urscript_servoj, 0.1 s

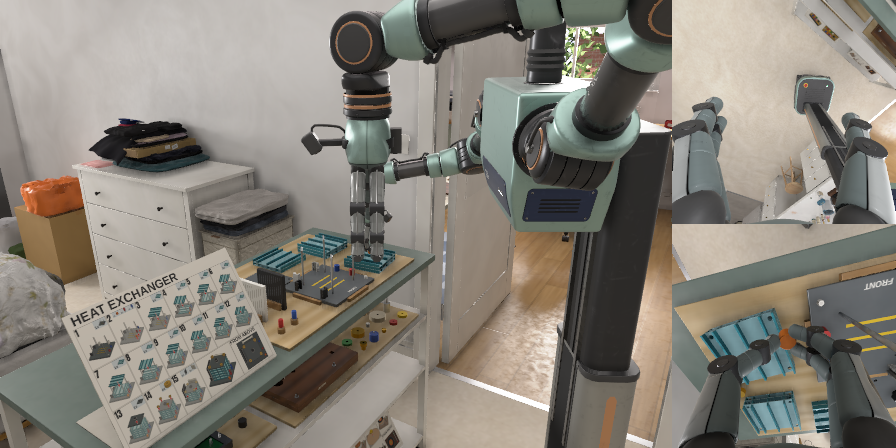R joints -8 59 83 60 -79 -56, 381 -569 108, 0 0 -100, 64 76 0, 8, tips 0 -12 145, 12 13 146, -12 14 146. L joints 9 132 122 -48 77 -66, 362 370 515, 0 0 -100, 0 -100 0, 126, tips 0 75 145, 12 -74 147, -12 -74 147. Torso joints 895. Base. Camera 343 1037 759, 9 -94 -33, -100 -8 -3
servoj([-0.1339, 1.0299, 1.4561, 1.0421, -1.3770, -0.9704]) # right
rq_move(238) # right
set_thumb([0.000, -0.012, 0.145]) # right
set_index([0.012, 0.013, 0.146]) # right
set_middle([-0.012, 0.014, 0.146]) # right
servoj([0.1490, 2.3122, 2.1303, -0.8454, 1.3400, -1.1575]) # left
rq_move(0) # left
set_thumb([0.000, 0.075, 0.145]) # left
set_index([0.012, -0.074, 0.147]) # left
set_middle([-0.012, -0.074, 0.147]) # left
set_torso([0.895])
set_base([0.000, 0.000, 0.0000])

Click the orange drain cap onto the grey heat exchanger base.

servoj([-0.1554, 1.0674, 1.5177, 1.0697, -1.3880, -0.9958]) # right
rq_move(255) # right
set_thumb([0.000, 0.007, 0.135]) # right
set_index([0.012, -0.001, 0.140]) # right
set_middle([-0.012, -0.002, 0.139]) # right
servoj([0.1539, 2.3016, 2.1312, -0.8532, 1.3476, -1.1533]) # left
set_base([0.000, 0.000, 0.0001])
